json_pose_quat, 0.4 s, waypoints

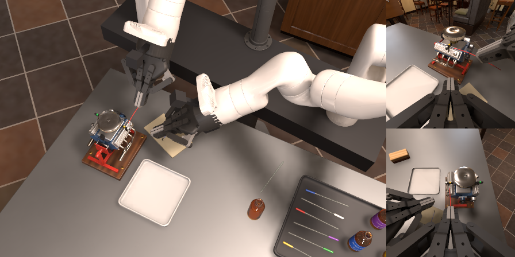R 442 -77 979, 61 5 -79, 8 -100 0, 0. L 469 -9 929, 50 -67 -55, -80 -60 0, 0. Camera 818 268 1707, -44 -25 -87, -52 85 2
{"right": {"position": [0.442, -0.077, 0.979], "rotation": [0.014, -0.945, -0.038, -0.325], "gripper": 0.000}, "left": {"position": [0.469, -0.009, 0.929], "rotation": [0.212, 0.786, -0.393, 0.427], "gripper": 0.000}}

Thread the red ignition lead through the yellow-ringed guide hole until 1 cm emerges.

{"right": {"position": [0.450, -0.078, 0.979], "rotation": [0.013, -0.945, -0.037, -0.326]}}
